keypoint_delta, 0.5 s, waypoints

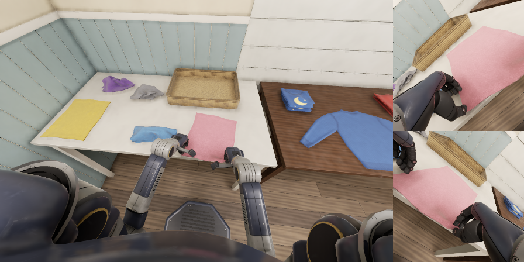R 154 628 259, -3 100 6, 9 -5 99, 1, tips 16 41 125, 22 57 125, 4 56 125, -13 51 121, -28 53 109. L -67 631 328, 4 100 1, -27 2 -96, 34, tips 15 -22 124, 21 -71 126, 4 -71 125, -12 -72 122, -28 -74 109. Base. Head 8 55. Camera 662, 0 82 57, 100 0 0

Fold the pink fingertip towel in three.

R500500500500500504500500495t501515494i499493498m500495498r500500500l500500500 L501511501501500506498500497t501499500i500500500m500501500r500500500 B500500500 E500500
